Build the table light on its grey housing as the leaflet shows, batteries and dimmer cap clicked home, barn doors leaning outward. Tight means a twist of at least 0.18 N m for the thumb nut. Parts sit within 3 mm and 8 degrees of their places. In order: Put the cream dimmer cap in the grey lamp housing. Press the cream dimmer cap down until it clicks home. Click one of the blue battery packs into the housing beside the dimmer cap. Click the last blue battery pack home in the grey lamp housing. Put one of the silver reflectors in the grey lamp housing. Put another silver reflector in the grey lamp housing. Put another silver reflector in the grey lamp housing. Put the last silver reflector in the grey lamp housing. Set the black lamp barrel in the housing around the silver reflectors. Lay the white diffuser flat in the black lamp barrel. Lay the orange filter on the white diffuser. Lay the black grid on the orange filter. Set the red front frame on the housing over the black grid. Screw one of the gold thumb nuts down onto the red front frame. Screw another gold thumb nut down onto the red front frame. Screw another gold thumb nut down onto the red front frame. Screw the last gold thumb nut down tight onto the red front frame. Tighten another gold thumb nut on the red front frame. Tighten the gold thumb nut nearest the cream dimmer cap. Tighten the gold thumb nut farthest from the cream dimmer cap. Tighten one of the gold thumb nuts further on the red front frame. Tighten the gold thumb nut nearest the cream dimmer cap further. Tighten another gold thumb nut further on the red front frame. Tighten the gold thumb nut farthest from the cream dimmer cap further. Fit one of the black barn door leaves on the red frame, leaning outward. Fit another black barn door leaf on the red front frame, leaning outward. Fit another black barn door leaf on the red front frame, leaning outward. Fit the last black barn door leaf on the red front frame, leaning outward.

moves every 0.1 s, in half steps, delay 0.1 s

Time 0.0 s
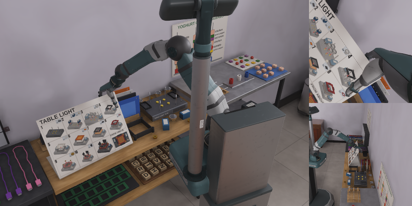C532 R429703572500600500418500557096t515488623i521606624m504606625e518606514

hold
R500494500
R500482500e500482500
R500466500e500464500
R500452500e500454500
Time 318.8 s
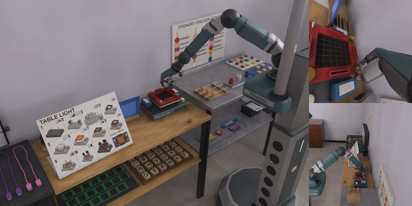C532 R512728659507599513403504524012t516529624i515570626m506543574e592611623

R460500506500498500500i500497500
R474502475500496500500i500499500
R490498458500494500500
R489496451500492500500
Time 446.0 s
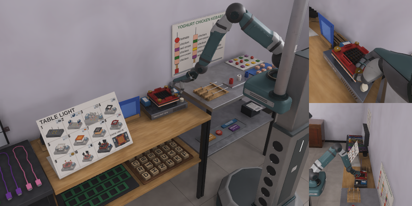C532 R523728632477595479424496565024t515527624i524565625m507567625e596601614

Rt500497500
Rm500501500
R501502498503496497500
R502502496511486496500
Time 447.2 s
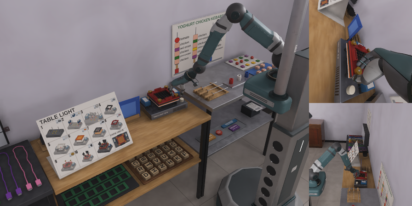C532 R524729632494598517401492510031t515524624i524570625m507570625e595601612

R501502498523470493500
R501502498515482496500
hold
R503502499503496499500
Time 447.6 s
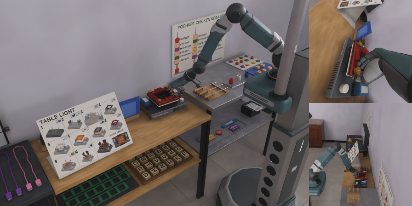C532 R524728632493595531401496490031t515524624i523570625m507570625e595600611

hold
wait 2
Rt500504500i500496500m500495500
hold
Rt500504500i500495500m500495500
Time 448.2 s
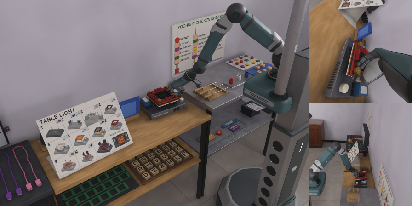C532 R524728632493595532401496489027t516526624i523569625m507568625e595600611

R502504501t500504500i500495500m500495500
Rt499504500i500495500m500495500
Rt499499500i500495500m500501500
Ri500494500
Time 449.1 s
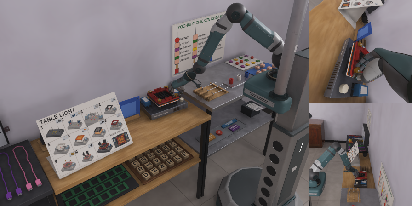C532 R524728632493595532401496489016t516531624i524562625m506563625e595600611

R504504502496504498500i497485495m499484493
R501502503487514499500t502529488
R501502503477526497500
R500502504474532500500
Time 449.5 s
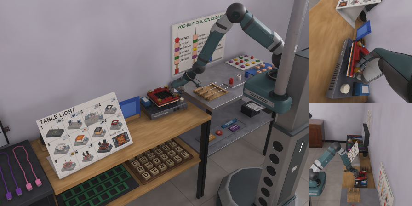C532 R524728631495596527400496496015t515532624i524561625m506563625e595600611

R501502503473532501500
R503502503475532502500
R503502503474532504500
R502502501476532505500
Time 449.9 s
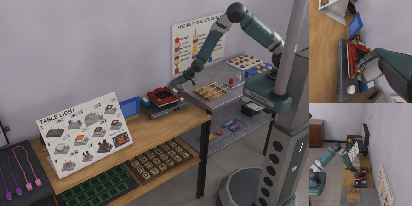C532 R524728632498600507402496522015t514532624i523561625m506563625e596600612

R502504501475534507500
R504504502476534509500
R504502502476532509500
R502504501476532509500
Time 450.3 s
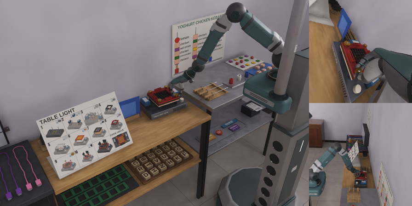C532 R524728631492599492410496544015t513532624i523560625m506564626e596600613

R503504499477532512500t506528489m500482492
R503504499478530515500
R503504499481528514500
R501504498487518510500
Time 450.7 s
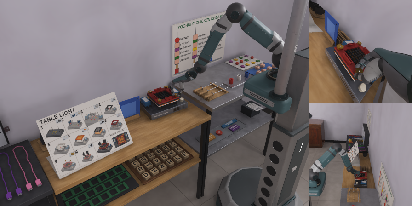C532 R524728631481596481420496560015t513532624i523560625m507564625e596601614

R502504496494508504500
R500504496497504501500t508529488i498488495
hold
hold
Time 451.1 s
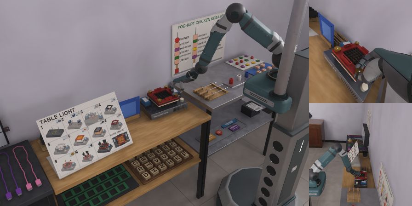C532 R524728632477595479424496565015t513532624i523559625m508564625e596601614

R500500500500500500500
hold
hold
hold
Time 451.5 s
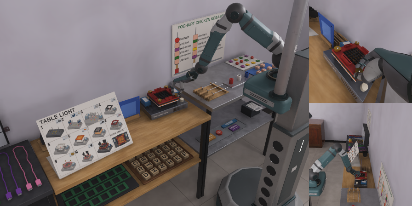C532 R524728632477595479424496565015t515532624i524560625m508564625e596601614

R500500500500500500500
hold
hold
hold
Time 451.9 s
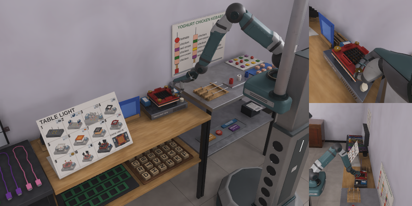C532 R524728632477595479424496564015t515532624i524560625m508564625e596601614

Rt505527489i498489496m498484493
Rt502512496i499495498m499492497
Rt500499500i500501500m500501500
Rt500498500i500503500m500503500
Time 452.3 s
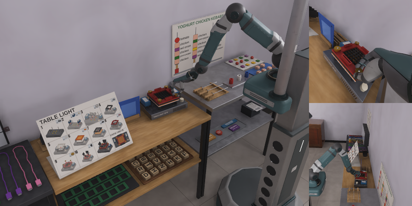C532 R524728632477595479424496564016t515531624i524560625m507564625e596601614

Rt500496500i500504500m501505500
Rt500494500i500508500m500507500
Rt500494500i500507500m499506500
Rt500497500m499503500
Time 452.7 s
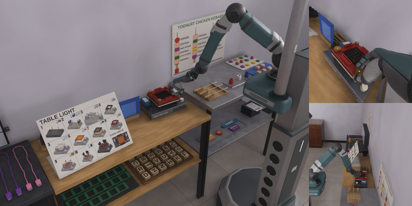C532 R524728632477595479424496565028t515525624i524567625m508570625e596601614

Rm499501500
R499500497503498499500
R500502496506492496500
R500502496516480494500m499500501
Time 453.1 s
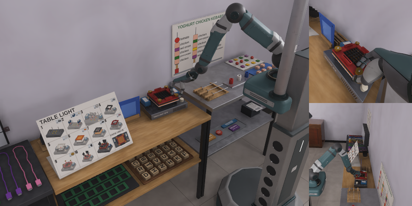C532 R523728631478595480423496563032t515523624i524570625m507572625e596601614

R500500496528466491500
R498500495535458489500
R498500495536454487500
R500500496539452486500m500498499
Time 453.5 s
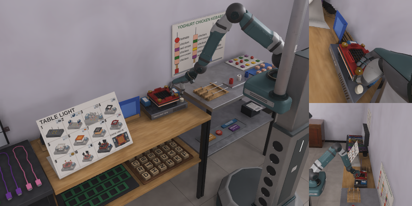C532 R524729631489599499407490536032t515523624i524570625m506572626e595601613

R501498498539452486500
R501500498538454488500
R502500496535456489500
R502502496527466492500
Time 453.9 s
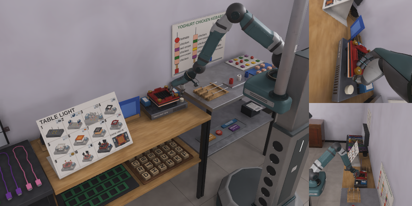C532 R524729632494598521400493505031t515523624i524570625m506570625e595600612

R502502496518478495500
R501502498510488498500
hold
R502502501501498498500
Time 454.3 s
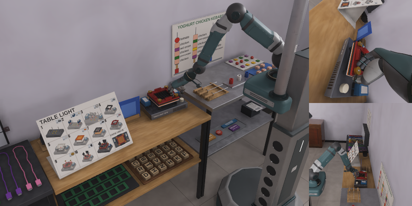C532 R524728632493595532401496489031t515523624i523570625m506570625e595600611

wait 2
Rt500502500i501498500m501499500
R502504501t500504500i500496500m501496500
hold
R504504502498504499500t500504500i500495500m500496500
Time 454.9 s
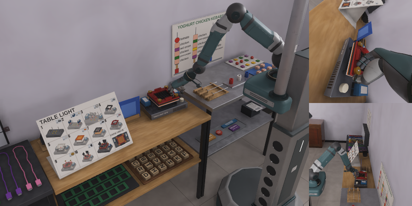C532 R524728632493595532401497489029t515525624i524569625m507569625e595600611

R504504502487514499500t500504500i500495500m500496500
R501502503478524499500i500495500m500499500
R501502503474530500500t500503500i500495500m500501500
R501502503474532500500t500499500i500499500m500499500
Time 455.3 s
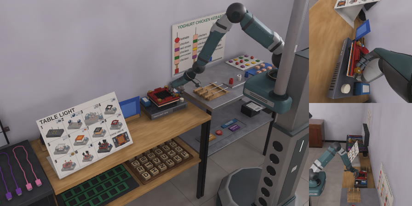C532 R524728632496597525400496498021t515529624i524565626m507566625e596600611

R501502503473532501500t501510497i499495498m499493498
R501502503474534504500t503521493i498490496m499487495
R503500503476532505500t504529488i498486494m499484493
R503500503477532507500i498487496
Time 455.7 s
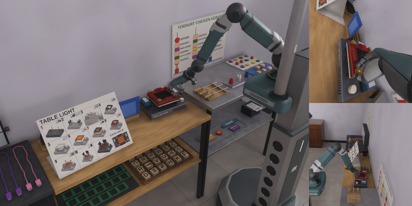C532 R524729631498600505403497525017t513532623i523562625m506566625e596600612

R501500503476532509500m499484494
R501500503478532510500
R500500504478532510500t506526489m500483493
R502502505479530513500i498490496m500482493
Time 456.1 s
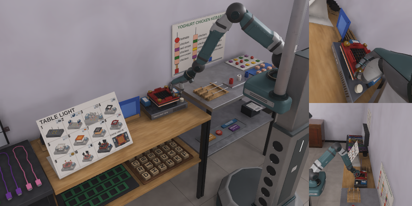C532 R524729631492599492410496544012t516535623i523559624m505566625e596601613

R503502503478530515500
R503502503481528513500
R503502503488518508500t501525490
R504502502494508504500
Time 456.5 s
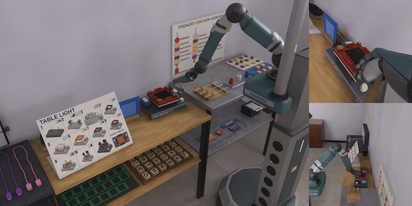C532 R523728631479596480422496562012t516534623i523558624m506566625e596601614

hold
R502502501498502499500
hold
hold
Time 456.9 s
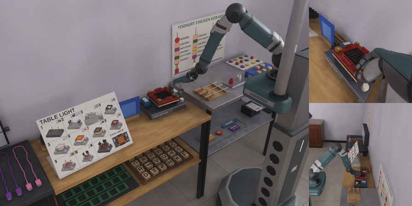C532 R523728631476595479424496565012t516534623i523558624m506566625e596601614

R500500500500500500500
hold
Rt501526489i499493497
hold
Rt500516494i499496498m500489496
Rt500503499i499500500m500498499
Rt500498500i500502500m500501500
Rt500497500i500504500m500504500
Rt500493500i500508500m500506500
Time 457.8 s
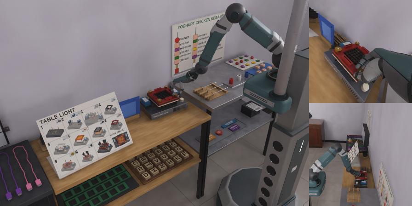C532 R523728631476595478424496565015t515532624i524558624m506567625e596601614

Rt500491501i500510501m500507501
Rt500494501i500509501m500507501
Ri500504501
R500500500503498499500m501504501
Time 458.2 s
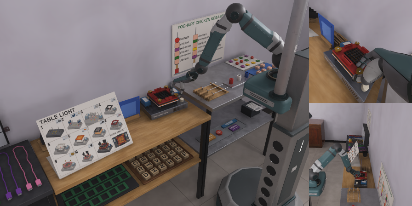C532 R523728631476595478424496565033t515524624i524570625m506574625e596601614

R500502500506492496500
R500502500513484495500
R501502498524472491500m500501501
R499500497533460490500
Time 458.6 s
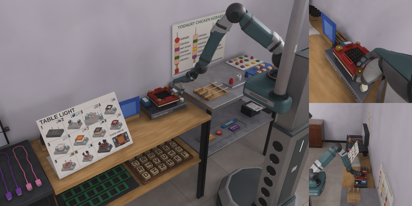C532 R524729631481597483419494558034t515524625i524570625m507576625e596601614

R499500497536456487500
R499500497539454486500m500497499
R500500496539452486500m500494499
R500500496538452488500
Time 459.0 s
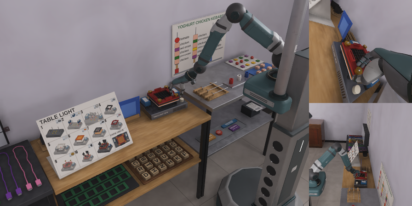C532 R524729632491600502405490531034t515524625i524570625m507576626e596601613

R502500496537456490500
R502500496533462490500
R501500498523472493500
R501502498513484495500
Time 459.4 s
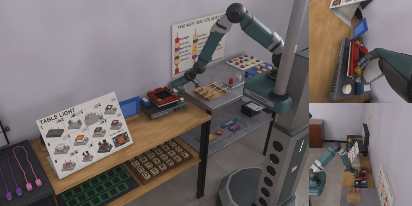C532 R524729632494596526400494497031t515524625i524570625m507570625e595600611

hold
R503504499501498498500
hold
Ri501499500
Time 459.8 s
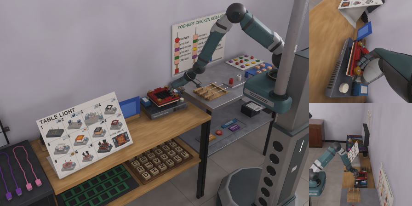C532 R524728632493595532401497489032t515524625i523570625m507570625e595600611

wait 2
Rt500505500i500495500m500495500
R503504499
Rt500505500i500495500m500495500
R502504501498502499500t500505500i500495500m500495500
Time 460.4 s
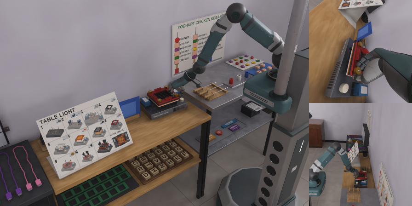C532 R524728632493595532401497489024t515528625i524567625m507566625e595600611

R501504503489512500500t500505500i500495500m500498500
R501504503478524499500t499500500i500494500m500501500
R501504503472532499500i500494500
R501502503472532499500t501512496i499495498m499493497
